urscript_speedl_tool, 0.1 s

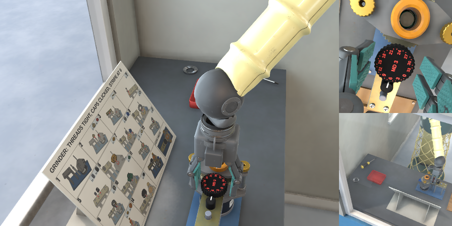R 69 590 496, 0 100 1, 97 0 -25, 69. Base. Camera 760, -3 63 78, 100 5 0

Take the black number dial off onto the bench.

speedl(in_tool([0.000, 0.000, 0.000, 0.00, 0.00, 0.00]), a=5)
rq_move(97)
set_base([0.000, 0.000, 0.00])
